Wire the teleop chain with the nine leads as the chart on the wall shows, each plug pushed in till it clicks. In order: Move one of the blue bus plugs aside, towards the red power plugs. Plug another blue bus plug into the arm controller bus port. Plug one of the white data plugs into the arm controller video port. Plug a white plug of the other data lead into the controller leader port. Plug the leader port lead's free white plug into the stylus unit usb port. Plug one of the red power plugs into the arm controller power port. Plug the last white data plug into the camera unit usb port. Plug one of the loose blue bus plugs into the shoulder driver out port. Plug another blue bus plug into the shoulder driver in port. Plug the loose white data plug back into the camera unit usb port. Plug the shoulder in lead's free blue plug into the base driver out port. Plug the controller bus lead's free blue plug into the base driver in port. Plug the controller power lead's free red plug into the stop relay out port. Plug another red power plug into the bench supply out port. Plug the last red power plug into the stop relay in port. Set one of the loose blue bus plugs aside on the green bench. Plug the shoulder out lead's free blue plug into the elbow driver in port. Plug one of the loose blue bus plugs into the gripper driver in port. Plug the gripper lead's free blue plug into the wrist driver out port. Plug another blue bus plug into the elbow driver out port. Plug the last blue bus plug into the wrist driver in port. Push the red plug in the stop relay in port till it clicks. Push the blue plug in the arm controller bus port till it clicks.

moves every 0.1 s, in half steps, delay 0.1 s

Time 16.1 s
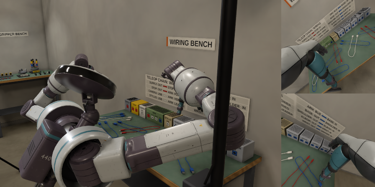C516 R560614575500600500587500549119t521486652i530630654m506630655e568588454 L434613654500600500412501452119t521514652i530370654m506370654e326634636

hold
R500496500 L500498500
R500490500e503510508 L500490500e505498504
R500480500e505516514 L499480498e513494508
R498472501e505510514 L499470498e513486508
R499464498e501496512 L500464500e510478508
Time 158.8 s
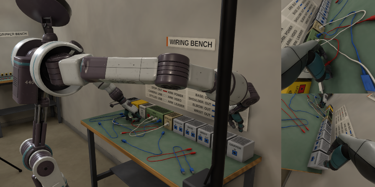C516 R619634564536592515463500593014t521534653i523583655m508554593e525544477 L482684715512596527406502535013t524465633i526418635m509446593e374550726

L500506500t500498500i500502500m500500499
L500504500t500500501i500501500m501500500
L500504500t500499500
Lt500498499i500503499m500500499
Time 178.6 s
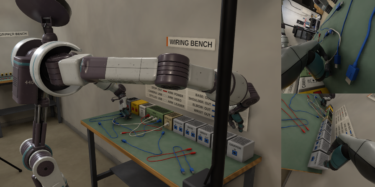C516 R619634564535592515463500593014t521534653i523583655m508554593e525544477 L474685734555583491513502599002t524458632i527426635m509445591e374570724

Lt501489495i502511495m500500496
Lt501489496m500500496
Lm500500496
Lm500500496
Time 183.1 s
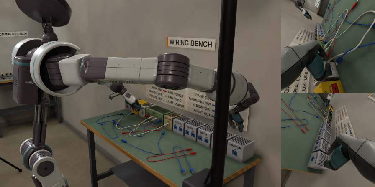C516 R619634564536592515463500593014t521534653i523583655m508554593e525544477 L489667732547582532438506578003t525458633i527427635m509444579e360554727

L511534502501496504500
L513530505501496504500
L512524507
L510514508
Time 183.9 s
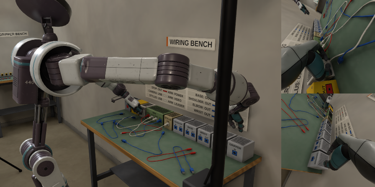C516 R619634564536592515463500593014t521534653i523583655m508554593e525544477 L493675734543584533435503576003t525458633i527427635m509444579e367558726

hold
hold
hold
hold
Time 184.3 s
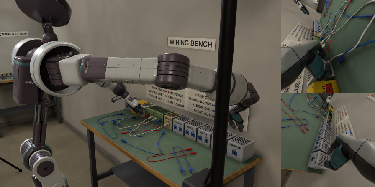C516 R619634564536592515463500593014t521534653i523583655m508554593e525544477 L493675734543584534435503576003t525458633i527427635m509444579e367558726

hold
hold
hold
hold
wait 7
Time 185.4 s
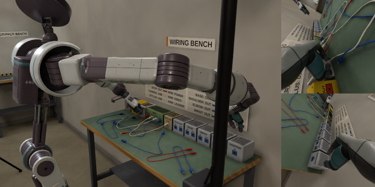C516 R619634564536592515463500593014t521534653i523583655m508554593e525544477 L493675734543584534435503576003t525458633i527427635m509444579e367558727

hold
hold
Lt500495498
L501500502t501491496i502509495m500500501
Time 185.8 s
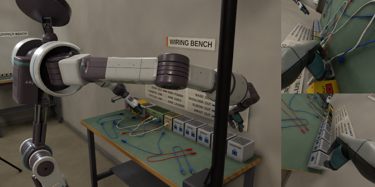C516 R619634564536592515463500593014t521534653i523583655m508554593e525544477 L493675734543584534435503576003t525458633i527427635m509444579e367558727

L504500502t501490496i502510495
L505500504499502498500
L506500506i502511495m500500499
L503502505
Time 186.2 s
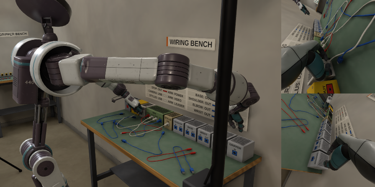C516 R619634564536592515463500593014t521534653i523583655m508554593e525544477 L493675734544584533435504576002t525458633i527427635m509444579e367559726

L507500503
L504502502
L503504501
L501506502t501489495i502511493
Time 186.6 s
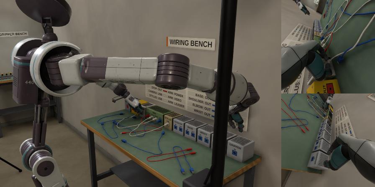C516 R619634564536592515463500593014t521534653i523583655m508554593e525544477 L494675735544584533436504576002t525458633i527427635m509444578e368560726

Lt500490496i501510494
L502502503
L504500502500502500500
L505500504502506499500i502511494
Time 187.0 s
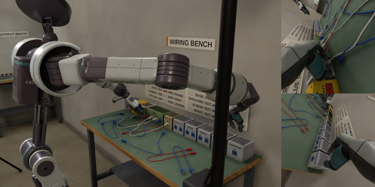C516 R619634564536592515463500593014t521534653i523583655m508554593e525544477 L494676735544584533436504576002t525458633i527427635m509444578e368560726

L506498506505506497500t501487494i503513492
L507498507506506494500t501485493i503515491
L507498507506506494500t501482492i503517490
L508500509506506494500t502480490i504519489
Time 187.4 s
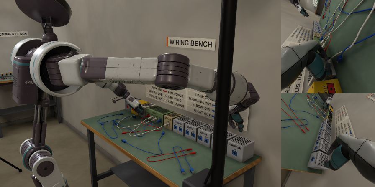C516 R619634564536592515463500593014t521534653i523583655m508554593e525544477 L495675735548582533439504579002t525458633i527427635m509444578e367562726

L511500509504504492500t502478489i504521487
L513500508504504492500t502478488
L514500510504502492500
L515500512504502495500
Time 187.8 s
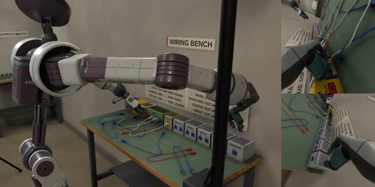C516 R619634564536592515463500593014t521534653i523583655m508554593e525544477 L496675736552578534442503581002t527458633i528427635m509444578e365566726

L518500512
L519500514
hold
hold
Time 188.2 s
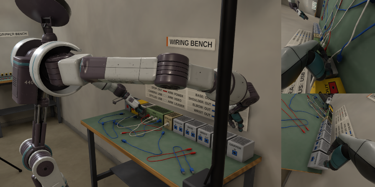C516 R619634564536592515463500593014t521534653i523583655m508554593e525544477 L497675736554577534443503582002t527458633i528427635m509444578e364567726

hold
hold
hold
hold
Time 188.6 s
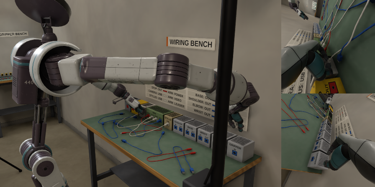C516 R619634564536592515463500593014t521534653i523583655m508554593e525544477 L497675736554577534443503582002t527458633i528427635m509444578e364568726

hold
hold
hold
L508500504
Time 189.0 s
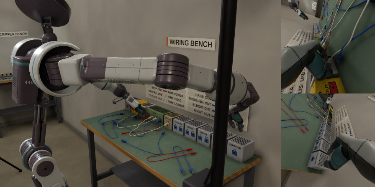C516 R619634564536592515463500593014t521534653i523583655m508554593e525544477 L497675736554577534443503582002t527458633i528427635m509444578e364568726

L503500501
L499500498
L497500495
L497500495
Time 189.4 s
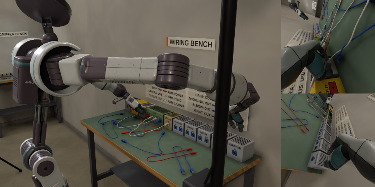C516 R619634564536592515463500593014t521534653i523583655m508554593e525544477 L497675736554577535442503582002t527458633i528427635m509444578e364567726

Lt500480490i503518490
Lt501481490i503517490
Lt501479488i503519488
Lt502477487i504521487
